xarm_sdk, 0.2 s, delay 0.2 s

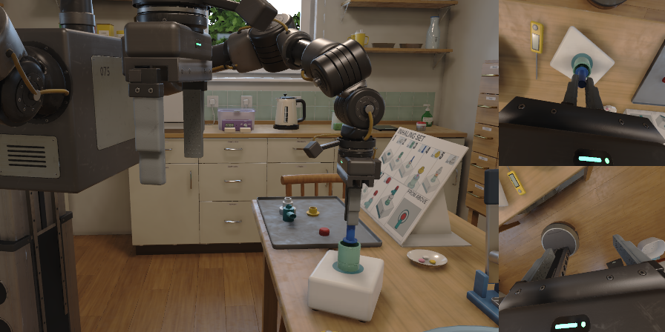R 388 -417 360, 0 0 -100, 0 -100 0, 110. L 595 -12 175, 0 0 -100, -13 99 0, 14. Base. Camera 525 -812 442, -16 96 -21, 99 16 1
right.set_servo_cartesian([388.5, -416.9, 360.3, -179.9, 0.0, 0.0])
right.set_gripper_position(850)
left.set_servo_cartesian([594.7, -12.3, 174.6, -179.9, 0.0, -172.5])
left.set_gripper_position(111)
base.move(0.0, 0.0, 0.0)

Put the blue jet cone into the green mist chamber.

right.set_servo_cartesian([388.3, -416.8, 360.3, -180.0, 0.0, 0.0])
left.set_servo_cartesian([595.3, -11.1, 162.6, -179.8, 0.0, -172.5])
left.set_gripper_position(0)
